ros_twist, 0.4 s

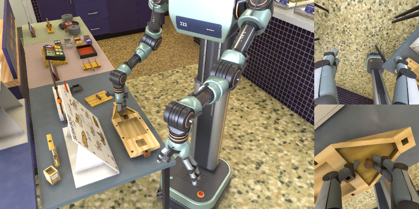R 306 -363 66, -3 -4 -100, -86 -51 5, 30, tips 0 -26 145, 12 22 146, -12 22 147. L 656 237 302, 0 0 -100, 0 -100 0, 126, tips 0 75 145, 12 -74 147, -12 -74 147. Base. Camera 1178 551 1024, -64 -48 -59, -59 81 -2

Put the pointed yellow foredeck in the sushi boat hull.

right_twist: {linear: {x: 0.001, y: -0.001, z: 0.058}, angular: {x: 0.00, y: 0.00, z: -0.01}}
right_gripper: {position: 0.030}
right_thumb: {thumb_x: 0.000, thumb_y: 0.014, thumb_z: 0.000}
right_index: {index_x: 0.000, index_y: 0.000, index_z: 0.000}
right_middle: {middle_x: 0.000, middle_y: 0.000, middle_z: 0.000}
left_twist: {linear: {x: 0.001, y: -0.001, z: 0.000}, angular: {x: 0.00, y: 0.00, z: 0.00}}
left_gripper: {position: 0.126}
left_thumb: {thumb_x: 0.000, thumb_y: 0.000, thumb_z: 0.000}
left_index: {index_x: 0.000, index_y: 0.000, index_z: 0.000}
left_middle: {middle_x: 0.000, middle_y: 0.000, middle_z: 0.000}
cmd_vel: {linear: {x: 0.000, y: 0.000}, angular: {z: 0.000}}
